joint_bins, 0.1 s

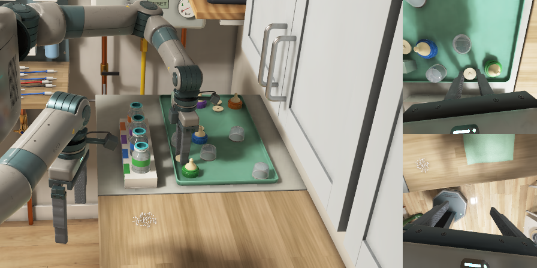R joints 93 63 -81 144 100 -95 82, 375 -281 183, 0 0 -100, 0 -100 0, 128. L joints 80 51 -93 113 -100 83 -93, 545 267 23, 0 0 -100, 41 -91 0, 37. Torso joints 772. Base. Camera 716 -1343 1052, -6 86 -51, 99 12 8

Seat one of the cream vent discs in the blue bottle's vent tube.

128 128 128 128 129 128 128 255 134 129 127 132 133 131 130 66 127 128 128 128
